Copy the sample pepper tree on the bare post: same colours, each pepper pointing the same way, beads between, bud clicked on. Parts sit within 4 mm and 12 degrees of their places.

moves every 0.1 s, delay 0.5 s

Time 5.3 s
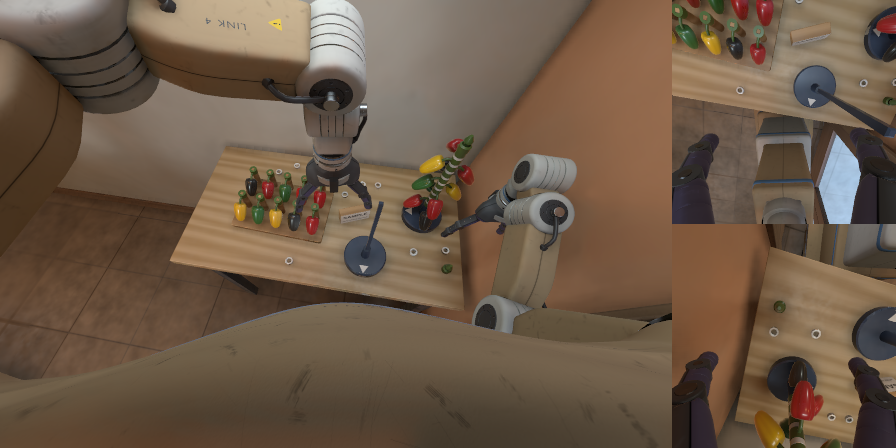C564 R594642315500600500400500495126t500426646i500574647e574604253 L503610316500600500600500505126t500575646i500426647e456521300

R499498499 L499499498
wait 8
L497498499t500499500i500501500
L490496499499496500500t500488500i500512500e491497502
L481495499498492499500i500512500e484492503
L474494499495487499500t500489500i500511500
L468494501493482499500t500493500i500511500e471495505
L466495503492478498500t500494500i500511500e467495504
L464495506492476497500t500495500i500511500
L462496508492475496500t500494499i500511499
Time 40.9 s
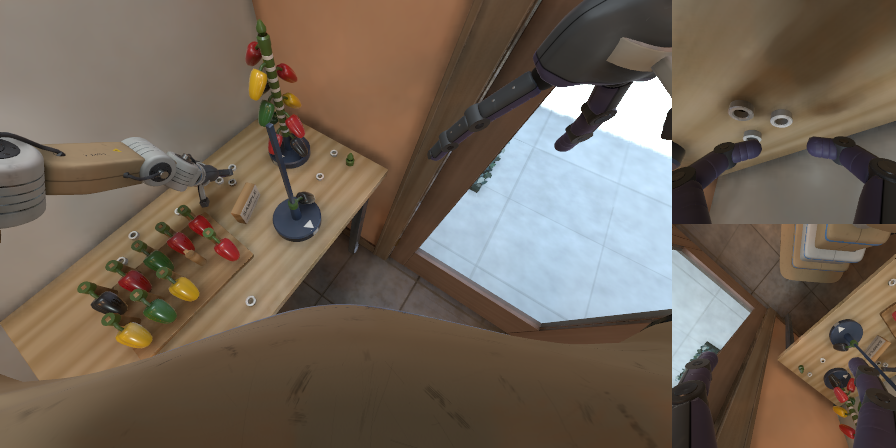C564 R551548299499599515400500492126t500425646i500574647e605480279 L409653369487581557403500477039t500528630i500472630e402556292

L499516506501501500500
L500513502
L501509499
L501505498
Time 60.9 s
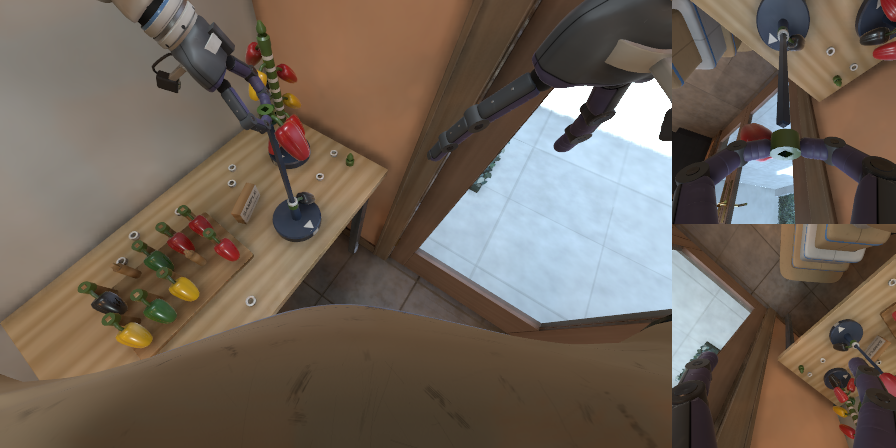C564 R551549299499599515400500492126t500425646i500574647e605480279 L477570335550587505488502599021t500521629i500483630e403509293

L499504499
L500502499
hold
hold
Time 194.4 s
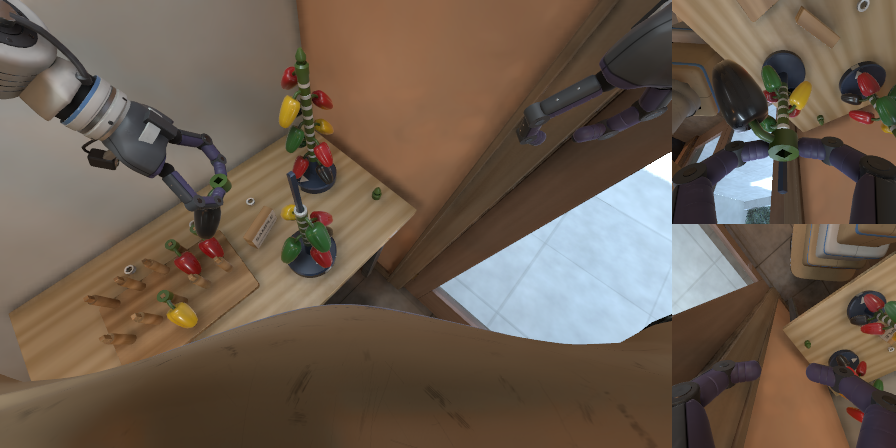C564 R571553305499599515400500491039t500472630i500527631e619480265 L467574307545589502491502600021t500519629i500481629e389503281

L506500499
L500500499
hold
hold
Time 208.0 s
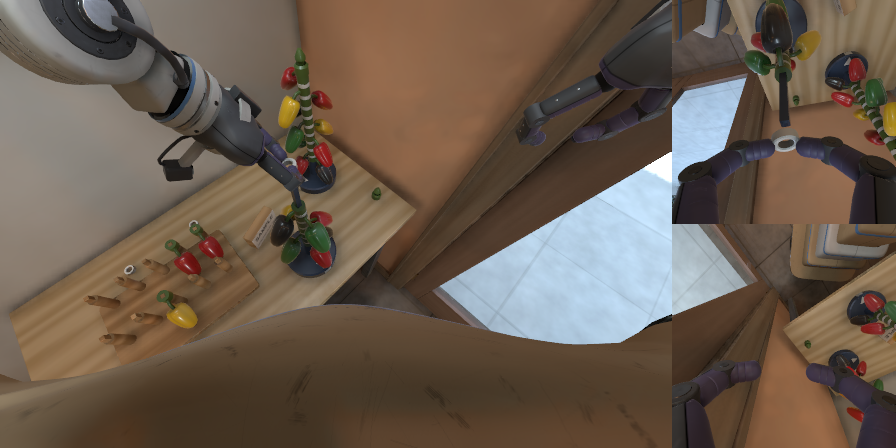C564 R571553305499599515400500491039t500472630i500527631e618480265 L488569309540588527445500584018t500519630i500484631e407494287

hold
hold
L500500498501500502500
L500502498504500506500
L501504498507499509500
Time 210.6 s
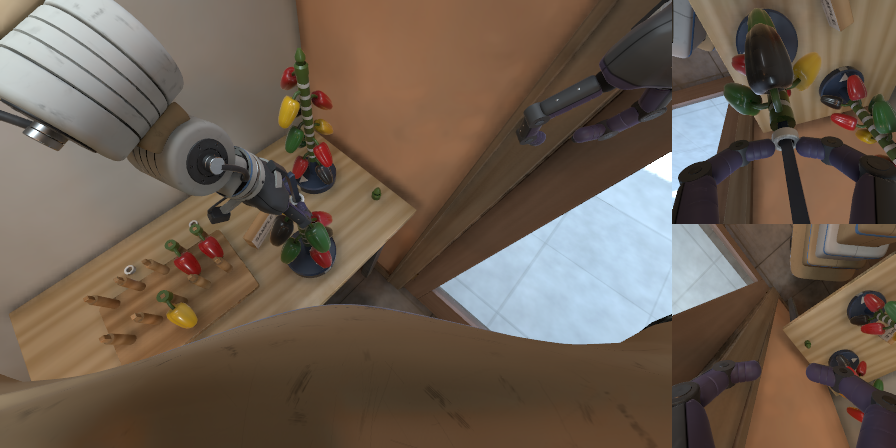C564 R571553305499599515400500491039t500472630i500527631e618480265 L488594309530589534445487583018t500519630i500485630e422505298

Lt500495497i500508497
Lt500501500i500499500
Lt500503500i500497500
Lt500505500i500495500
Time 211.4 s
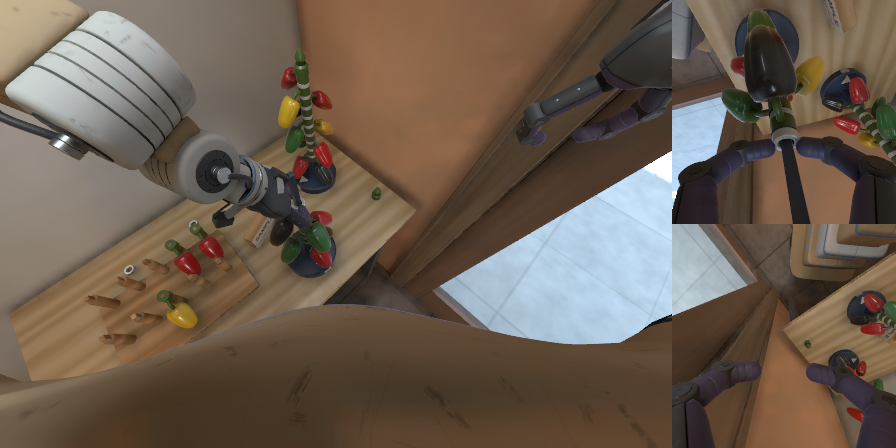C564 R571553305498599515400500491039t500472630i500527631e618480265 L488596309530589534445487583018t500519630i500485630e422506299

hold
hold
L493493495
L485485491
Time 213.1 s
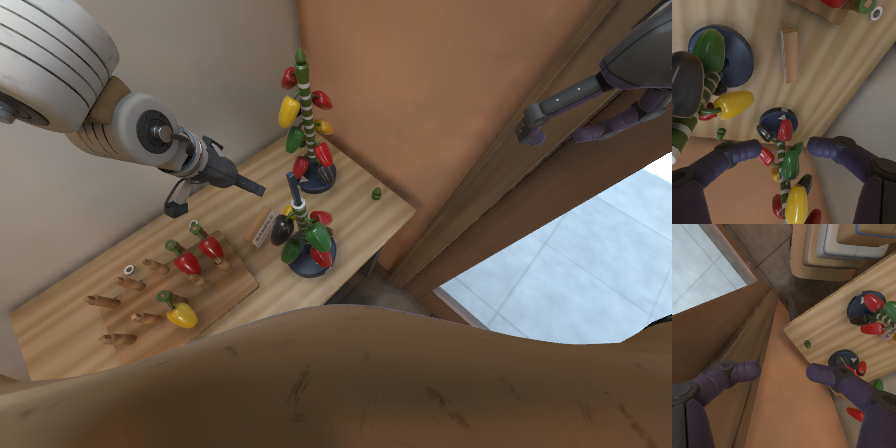C564 R571553305499599515400500491039t500472630i500527631e619481265 L458595322508591540408491539040t500529630i500473630e406503292

L473519500502473499500e503512505
L476518490502473499500
L480518482503473499500
L483518479503473500500
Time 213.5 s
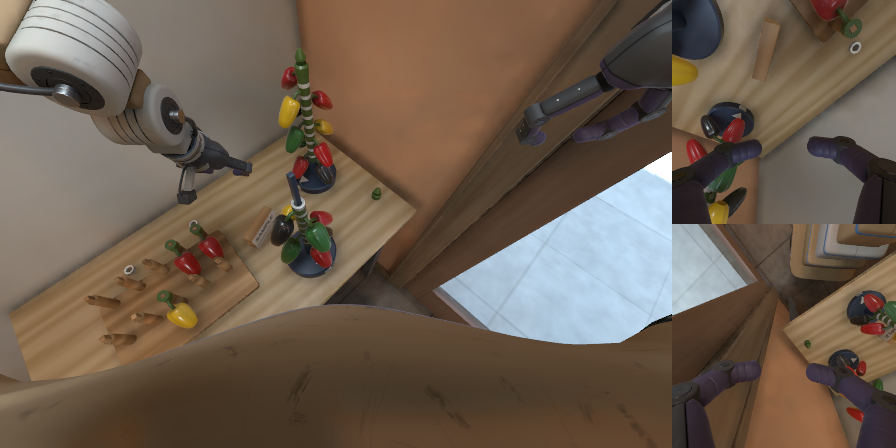C564 R571553305499599515400500491039t500472630i500527631e619480265 L443602334491592538400493494040t500529630i500473630e406511295

L485517479503474500500e511512507
L485518480502473501500e518507508
L484519481502473501500e515510507
L486518483503473501500e511516506
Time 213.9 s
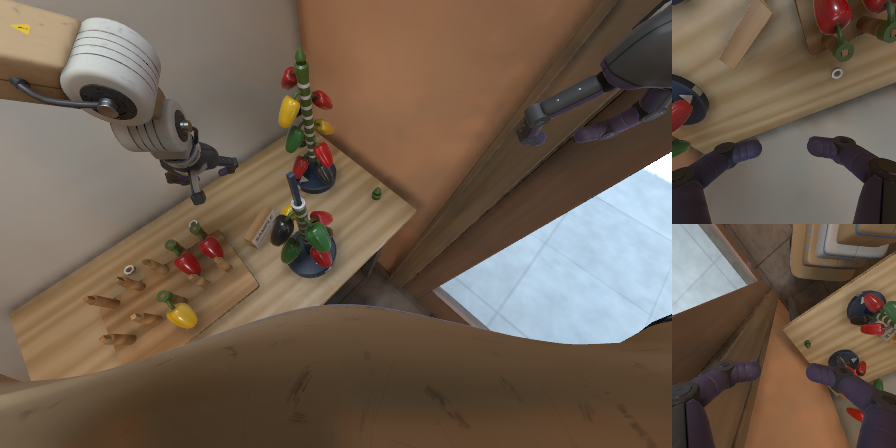C564 R571553304499599515400500491039t500472630i500527631e619480264 L432610333478591534411495455040t500529630i500473630e407516297

L486518484503473502500
L487518486502475502500
L488517489502478502500
L490514493501484501500
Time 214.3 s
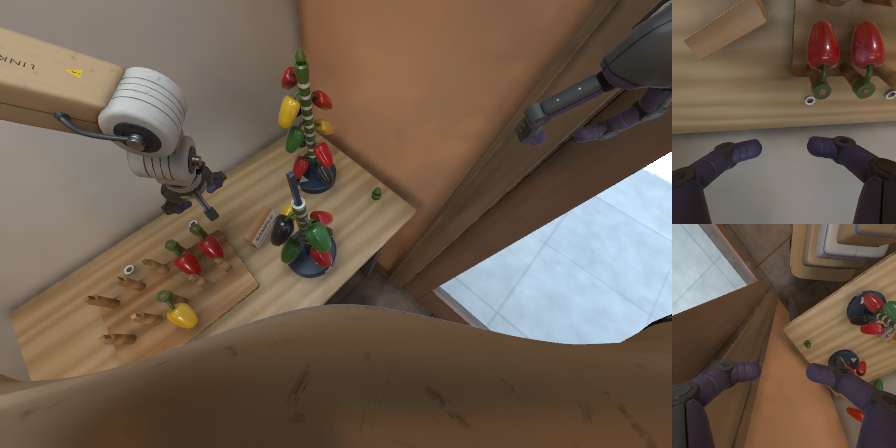C564 R571553305499599515400500491039t500472630i500527631e619480265 L425618325467590528431497427040t500529630i500473630e411519299

L492512495500491501500
L495508497500496501500
L498503499501499500500
hold
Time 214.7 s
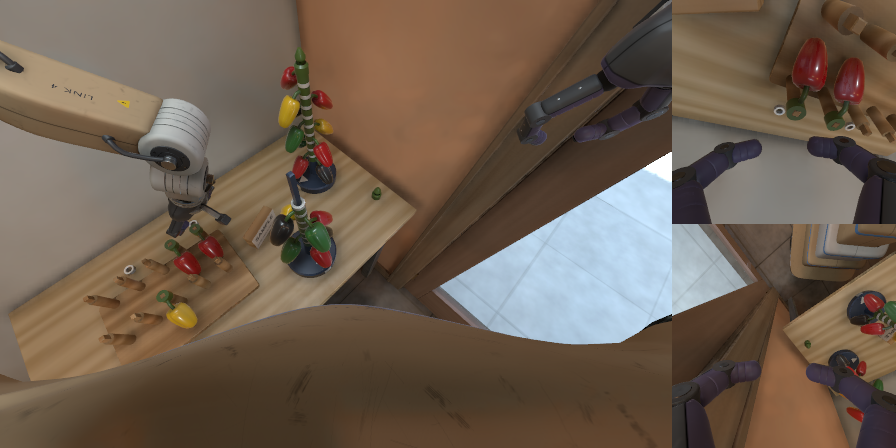C564 R571553305499599515400500491039t500472630i500527631e618480264 L419627318455588514469499405040t500529630i500473630e415529302

hold
L495508499500500500500
L491517500
L492519500
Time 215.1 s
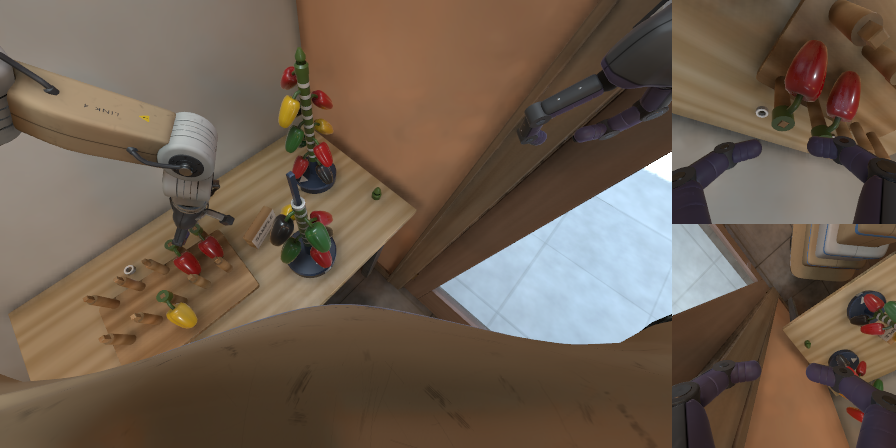C564 R571553305499599515400500491039t500472630i500527631e619480264 L416632317452587509481499402040t500529630i500473630e415532302

L496515499
L499511498
L499506499
L500503499
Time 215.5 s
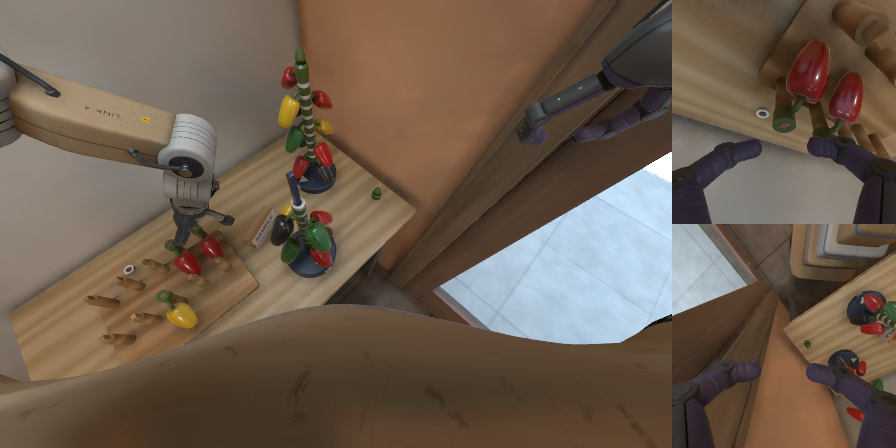C564 R571553305499599515400500491039t500472630i500527631e618480265 L414635317452587509481500402040t500529630i500473630e414535302

hold
hold
hold
Lt500488499i500512500
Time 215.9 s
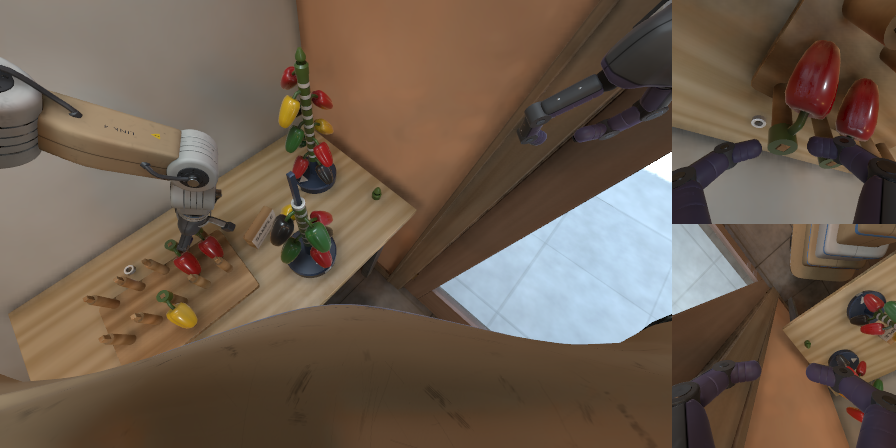C564 R571553305499599515400500491039t500472630i500527631e619480264 L413641317452587509481500402040t500529630i500473630e414539301

Lt500494498i500507498
Lt500496500i500503500
Lt500500501i500499500
Lt500499501
Lt500497500
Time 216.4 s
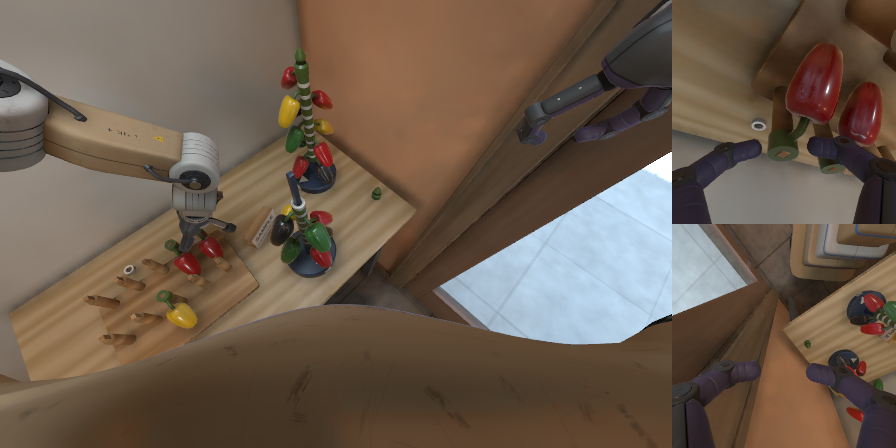C564 R571553305499599515400500491039t500472630i500527631e619480264 L413642317452587509481500402040t500529630i500473630e415540301

Lt500496500
Lt500496500
Lt500494496i500511495
Lt500488492i500522488
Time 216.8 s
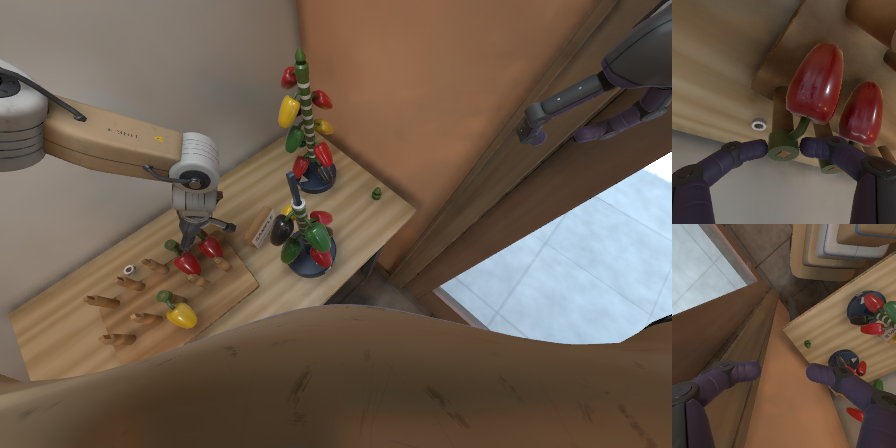C564 R571553305499599515400500491039t500472630i500527631e619480264 L413642317452587509481500402027t500521630i500478630e415540301

Lt500484489i500528483
Li500526484
Lt500483490i500527484
Lt500484490i500526484
Lt500485491i500525485
Lt500486491i500524486
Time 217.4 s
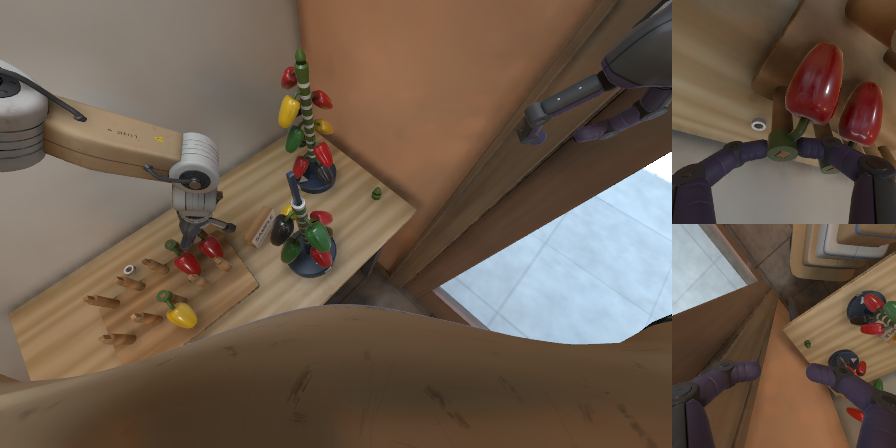C564 R571553305499599515400500491039t500472630i500527631e619480264 L413642317452587509481500402021t500518629i500480629e415540301

Lt500486492i500523487
L499492499t500487492i500522488
L499480499i500521488e499483501
L500465499
L500454499t500488493i500520489
L501452500500505500500e496458496
L504458501499515500500e500458495
L508466501499522500500
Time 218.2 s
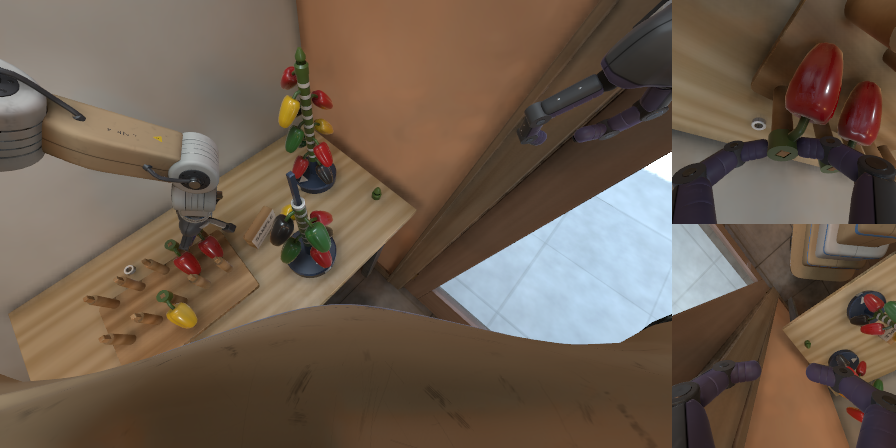C564 R571553305499599515400500491039t500472630i500527631e619480264 L413640317452587509481500402021t500518630i500480630e414536301

L511474503499525500500
L514479503499527500500
L517481504499528499500
L518483505499528499500
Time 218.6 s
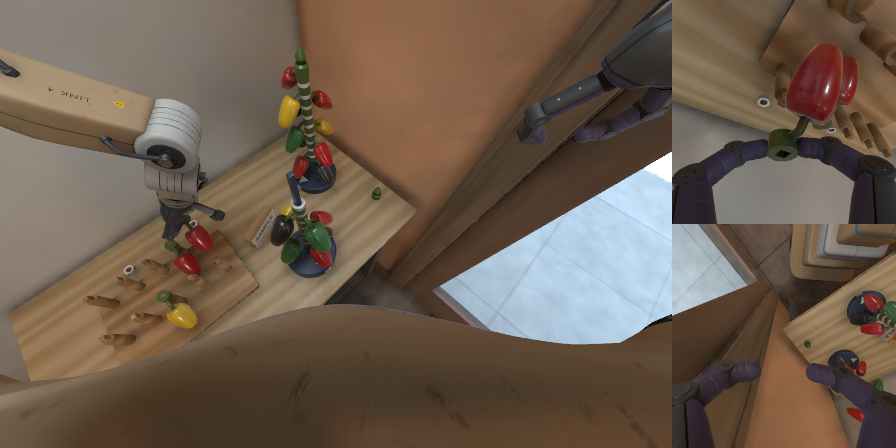C564 R571553304499599515400500491039t500472630i500527631e619480264 L414621317453588513474501403021t500518630i500480630e412519300

L520484505499527500500
L521484504499528500500e493487492
L522485503499528499500e489491491
L523486502499527499500e485496491
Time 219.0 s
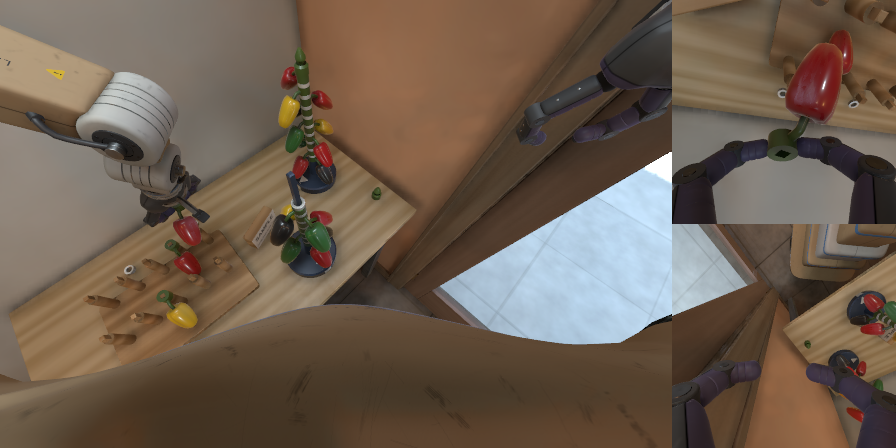C564 R571553305499599515400500491039t500472630i500527631e619480265 L418612319461588527444500417021t500518630i500480630e410513297

L523486502500527500500e484499492
L523486501500528500500e484499491
L524485499499528500500e484497490
L524485497499527500500e485498490
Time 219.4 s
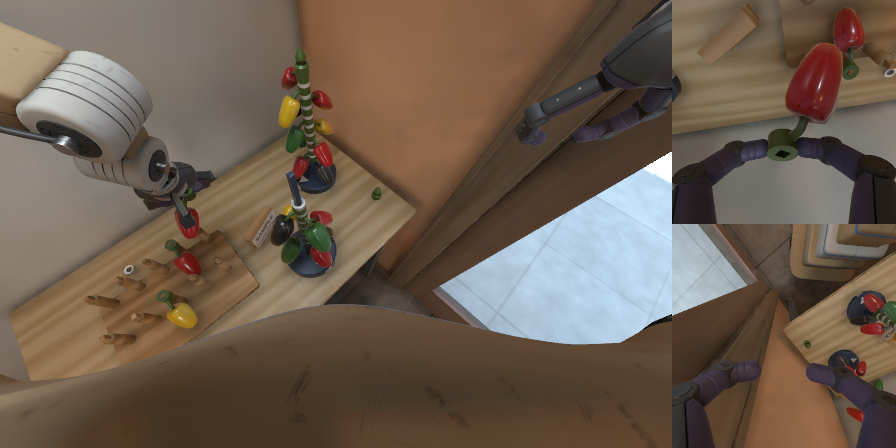C564 R571553305499599515400500491039t500472630i500527631e619480265 L429604322477589540412499452021t500518630i500480630e405506293

L524485496500528500500e485499490
L523485495500528500500e486498490
L523483494500528500500
L523482493500528500500
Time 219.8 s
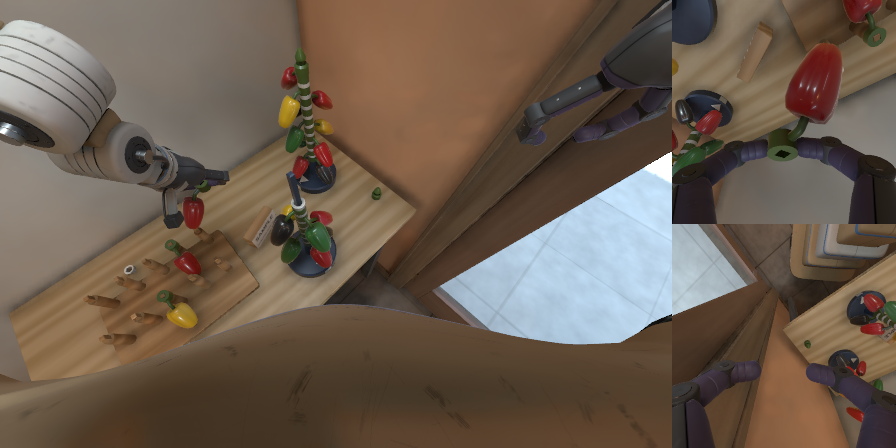C564 R571553305499599515400500491039t500472630i500527631e619480265 L438600323493589545401498487021t500518630i500480630e401505291

L523482492500528500500
L522481491500528500500
L521480491500528500500
L521480492500528500500
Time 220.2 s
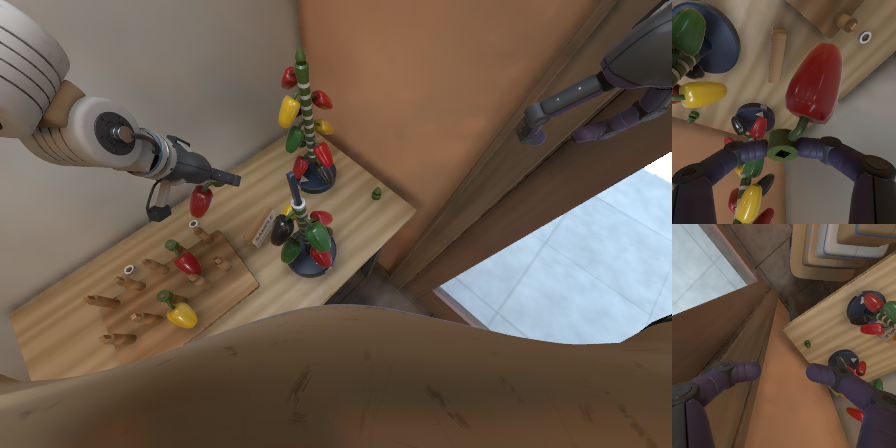C564 R571553305499599515400500491039t500472630i500527631e619480265 L450593322513589543405498533021t500518630i500480630e394504286

L521479492500528500500e502493497
L522478491500528500500
L522479491500527500500
L523479491500528499500
